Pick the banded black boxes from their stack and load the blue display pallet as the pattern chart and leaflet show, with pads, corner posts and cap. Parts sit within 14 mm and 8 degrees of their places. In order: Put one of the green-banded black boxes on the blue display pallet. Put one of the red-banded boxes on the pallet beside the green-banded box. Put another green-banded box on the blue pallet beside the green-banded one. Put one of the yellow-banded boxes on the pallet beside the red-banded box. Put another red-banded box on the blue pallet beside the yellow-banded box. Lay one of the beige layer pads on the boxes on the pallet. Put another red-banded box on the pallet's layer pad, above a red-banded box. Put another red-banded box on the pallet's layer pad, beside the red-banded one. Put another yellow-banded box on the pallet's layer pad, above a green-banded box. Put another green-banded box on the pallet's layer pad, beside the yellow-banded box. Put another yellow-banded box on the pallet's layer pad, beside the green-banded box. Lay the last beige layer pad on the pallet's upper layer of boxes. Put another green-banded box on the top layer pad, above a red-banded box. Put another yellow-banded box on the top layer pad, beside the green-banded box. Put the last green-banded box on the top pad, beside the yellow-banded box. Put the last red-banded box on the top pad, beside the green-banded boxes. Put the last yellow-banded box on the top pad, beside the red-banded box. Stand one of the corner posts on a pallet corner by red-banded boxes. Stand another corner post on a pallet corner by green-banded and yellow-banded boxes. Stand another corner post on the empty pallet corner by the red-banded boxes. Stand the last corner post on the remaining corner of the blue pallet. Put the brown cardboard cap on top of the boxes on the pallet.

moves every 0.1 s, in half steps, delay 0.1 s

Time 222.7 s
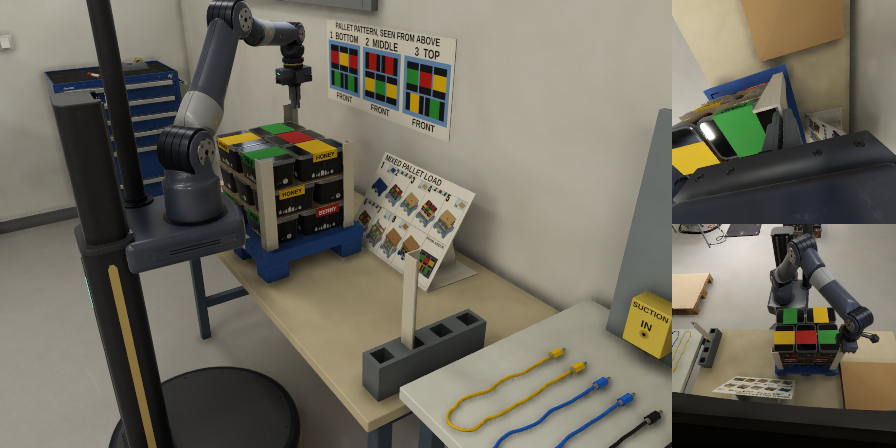C528 R465623697500600500583500556003e431544622

hold
R496502495
R494506494
R496506495
R499506496
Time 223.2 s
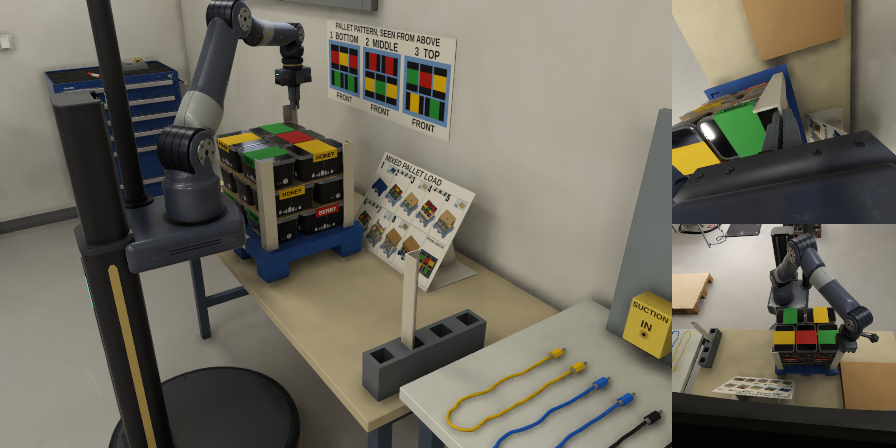C528 R464623696500600500583500556003e430544621

R499508498
R499510498
R499508496
hold
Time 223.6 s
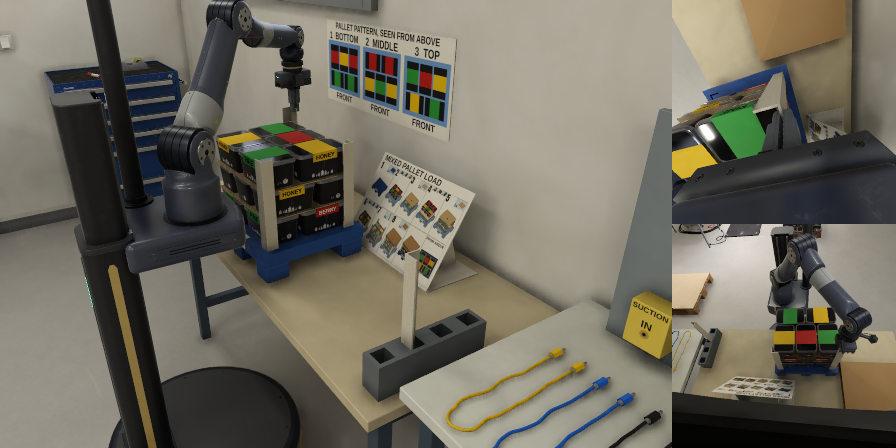C528 R464625697500600500583500556003e430544622

hold
hold
R499508498
R499520498
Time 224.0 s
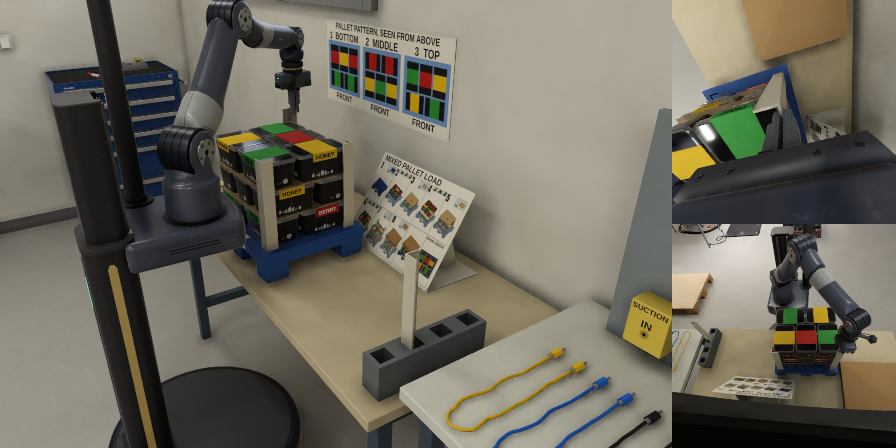C528 R464626696500600500583500556003e430544622

R499526498
R499526498
R501518496
R501508496
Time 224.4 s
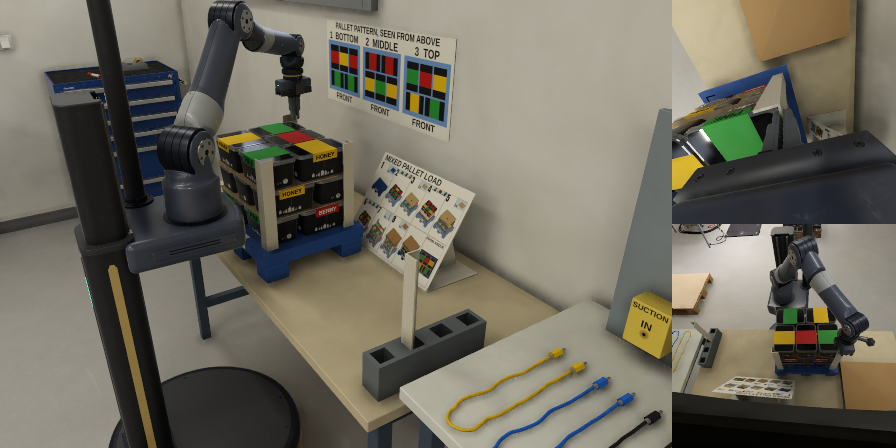C528 R464632696500600500583500556003e431546623

hold
R499500498
hold
hold
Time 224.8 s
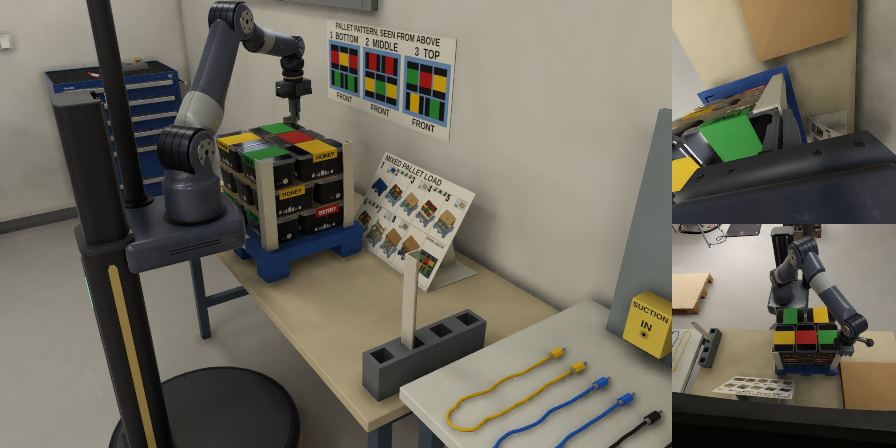C528 R464633696500600500583500556003e431546623

R499498496500502500511
hold
R499496498500500500500
hold
